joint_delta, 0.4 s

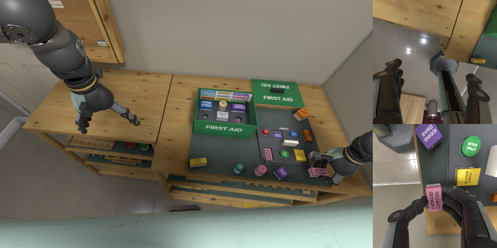R joints 95 100 -117 116 -71 -11 112, 296 -521 927, 0 -1 -100, 99 -14 0, 24, tips 0 -22 144, 23 20 146, 0 21 146, -23 21 146. L joints 132 45 -120 131 -72 22 -98, 408 209 1142, 0 0 -100, 0 -100 0, 126, tips 0 76 145, 23 -74 147, 0 -74 147, -23 -74 147. Torso joints 835. Base. Camera 123 -5 1549, 55 -2 -83, -4 -100 0

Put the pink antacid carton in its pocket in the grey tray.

R472408515527511494306485t500518493i500490497m500491497r500491497 L500500500501500500501500 B500500500
